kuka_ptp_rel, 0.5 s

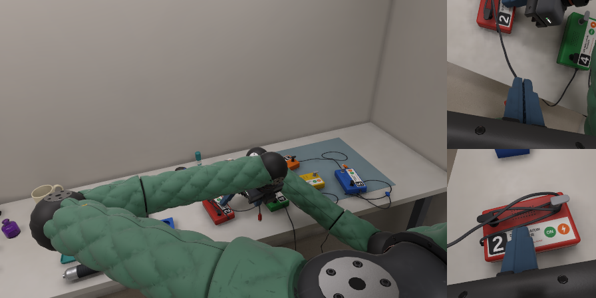R joints 34 -7 -29 76 53 -88 119, 799 235 43, -11 71 -70, 99 16 1, 0. L joints 81 49 -98 130 51 -83 -84, 642 156 155, 41 5 -91, 18 -98 2, 1. Torso joints 737. Camera -66 406 845, 82 -18 -54, -26 -96 -8

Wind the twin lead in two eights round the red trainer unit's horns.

R: PTP_REL {A1 0.05, A2 -0.01, A3 0.00, A4 0.12, A5 0.00, A6 -0.10, A7 0.12}
L: PTP_REL {A1 -6.36, A2 -2.03, A3 -4.01, A4 -2.78, A5 -8.90, A6 3.48, A7 3.54}
L: GRIP(0.2)
SET_torso({t1 -1.6})
